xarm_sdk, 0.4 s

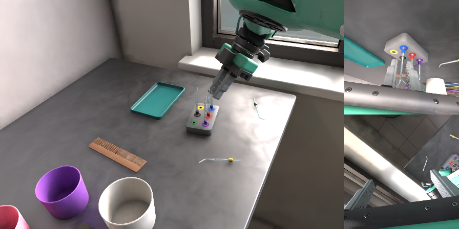R 577 44 381, 0 0 -100, 0 100 0, 110. L 736 289 77, 0 61 -79, -100 0 0, 17. Camera 208 569 479, 76 -22 -62, -35 -93 -10
right.set_servo_cartesian([576.5, 44.0, 381.2, -179.9, -0.1, 180.0])
right.set_gripper_position(850)
left.set_servo_cartesian([736.1, 288.8, 76.7, 179.9, 37.3, -89.9])
left.set_gripper_position(131)

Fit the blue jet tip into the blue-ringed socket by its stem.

right.set_servo_cartesian([576.4, 43.9, 381.2, -180.0, -0.1, 179.9])
left.set_servo_cartesian([735.7, 272.1, 101.9, 180.0, 37.3, -89.9])
